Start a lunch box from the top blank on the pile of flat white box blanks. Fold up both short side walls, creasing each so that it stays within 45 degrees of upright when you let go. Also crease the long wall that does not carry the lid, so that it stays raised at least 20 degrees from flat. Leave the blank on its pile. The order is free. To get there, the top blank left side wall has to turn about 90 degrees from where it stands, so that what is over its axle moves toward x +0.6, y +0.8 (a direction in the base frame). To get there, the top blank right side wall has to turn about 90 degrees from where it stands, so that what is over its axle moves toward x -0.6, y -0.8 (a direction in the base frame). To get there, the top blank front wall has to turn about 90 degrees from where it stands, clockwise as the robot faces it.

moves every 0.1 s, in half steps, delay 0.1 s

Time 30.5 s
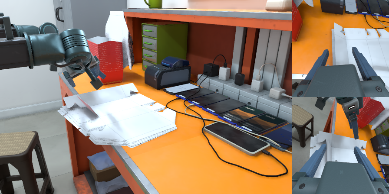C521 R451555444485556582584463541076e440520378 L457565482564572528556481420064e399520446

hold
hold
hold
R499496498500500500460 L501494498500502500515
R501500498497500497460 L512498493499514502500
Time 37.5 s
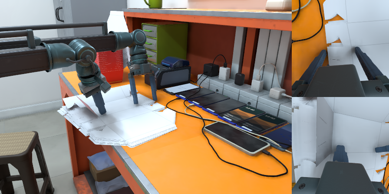C521 R464589445511592538578468554000e437531404 L502589470515592465418492443079e472531475

hold
hold
hold
hold
R498498499499500502500 L494494500
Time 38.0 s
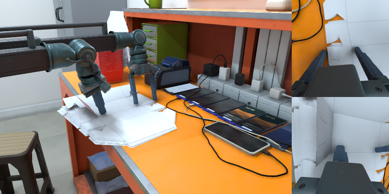C521 R464589445511592538578468554000e437531404 L502589470515593465418492443079e472531475

R498498499497500503500 L489494501498498501500
R498498499 L487494501498496501500
L492492498498498501500
L497490497494500498500
L497486497490500497500
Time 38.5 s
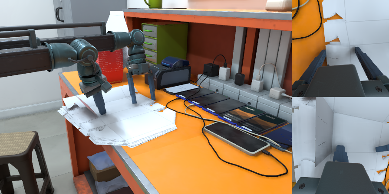C521 R464589445510592537579470554000e438531405 L500589470515592464419491442080e471531476

L497482497487498496500
L495480496485498496500
L493476496483498493500
L491474495481498493500
L489470493479498492500
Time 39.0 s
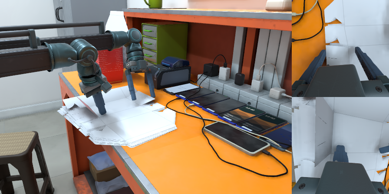C521 R464589445510592537579470554000e438531405 L500584469521585451419487442080e467531483

L488468490479496492500
L483472487483496495500
L481478486486498498500
L476486483493500502500
L470494479
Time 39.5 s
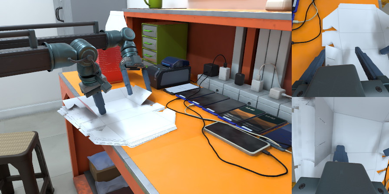C521 R464589445510592537579470554000e438531405 L496579466525577441420482443079e461531486

L469498477500500506500
L469498477500500506500
L472496480498502506500
L476494483
L483494487499500502500
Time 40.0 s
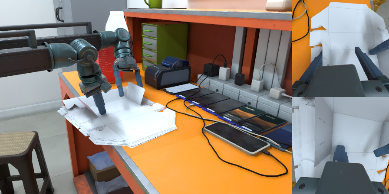C521 R464589445510593537579470554000e438531405 L489580461521577440421478443079e457531481

L488496492
L498496499
L509496507
L517500513504502501500
L524506517508502502500
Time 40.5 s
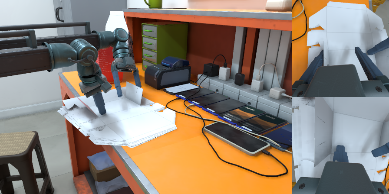C521 R464589445510593537579470554000e438531405 L489580462521578441421478443079e457531481

L526508518510502501500
L526508518510502501500
L524508519510502501500
L524508517510500501500
L514504510508500502500
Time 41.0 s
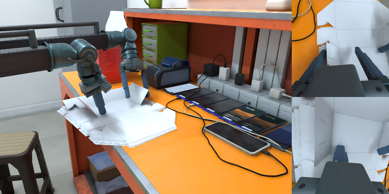C521 R464589445510593537579470554000e438531405 L495583466519583447420482443079e463531482

hold
hold
hold
L503488503499500487500
L507480506499500473500
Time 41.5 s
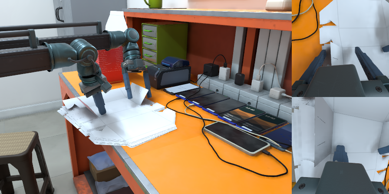C521 R464589445510593537579470554000e438531405 L497584467519584449420483443079e466531482

L506474508502498461500
L506472508508498455500
L502472509515500454500
L496474507520500458500
L492476506525500463500
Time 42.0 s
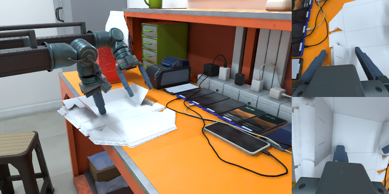C521 R464589445510593537579470554000e438531405 L498578469548575454420516443079e451531481

L488480505528498466500
L484484506527492476500
L478490506521484485500
L469494508510474494500
L460496510500464500471
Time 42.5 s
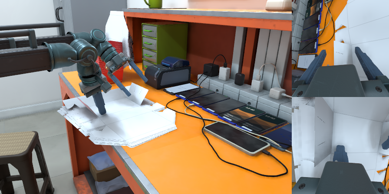C521 R464589445510593537579470554000e438531405 L494575471566571475431545444079e435531470

L456496511489456503500
L454496510482454503500
L453496512480454505500
L456498511478454504500
L456498511476456504500
